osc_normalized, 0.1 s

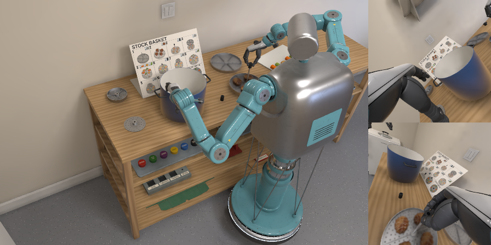R 445 -55 1011, -18 21 -96, 71 71 2, 12, tips 15 33 124, 21 59 125, 4 60 125. L 292 520 1092, 34 -6 -94, -92 16 -34, 96, tips 15 12 123, 21 -106 124, 4 -106 125. Base. Camera -748 1096 2128, 61 -37 -70, -50 -87 3

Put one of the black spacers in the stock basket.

[0.000, 0.000, -0.025, 0.000, 0.000, 0.000, 1.00, 0.000, -0.006, 0.000, 0.000, 0.006, 0.000, 0.000, 0.000, 0.000, 0.000, 0.000, 0.000, 0.000, 0.000, 0.000, -1.00, 0.000, 0.000, 0.000, 0.000, 0.000, 0.000, 0.000, 0.000, 0.000, 0.000, 0.000, 0.000]
